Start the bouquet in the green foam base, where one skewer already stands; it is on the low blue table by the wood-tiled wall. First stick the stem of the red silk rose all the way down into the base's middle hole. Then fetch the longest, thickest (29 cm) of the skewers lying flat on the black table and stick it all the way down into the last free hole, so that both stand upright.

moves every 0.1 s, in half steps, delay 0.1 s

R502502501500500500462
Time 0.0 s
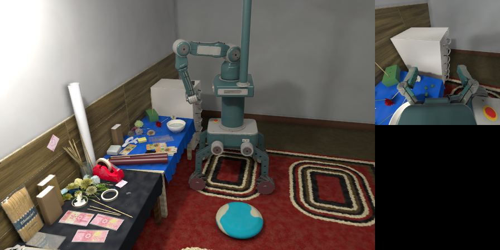C527 R506686758498512599600503502070

R497506503498504506500
R492510505494510515500
R485516507493518525500
R477524509491526535500
R472528511491530541500
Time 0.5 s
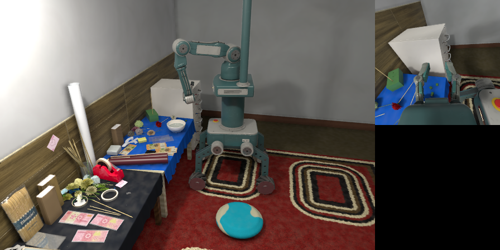C527 R503689759506517598598517491032

R472528511490530543500
R472528511490530543500
R470530512490532543500
R470530512492532544500
R470530510494532543500
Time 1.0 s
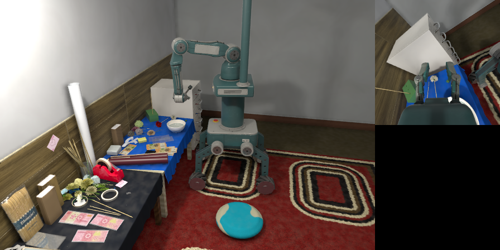C527 R494697762525532591576552461032

R469532509494534543500
R468532511494534543500
R467532513495534541500
R465532512497536542500
R466532511497536542500
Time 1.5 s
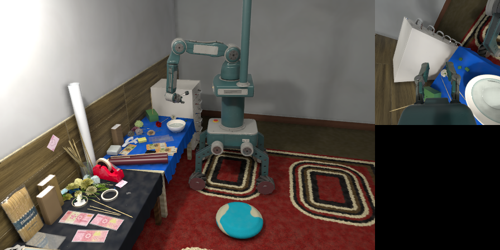C527 R485705765538548579533573440032

R466534511497536542500
R465534512497538542500
R465534512498538540500
R463534512500538539500
R462534511500540539500
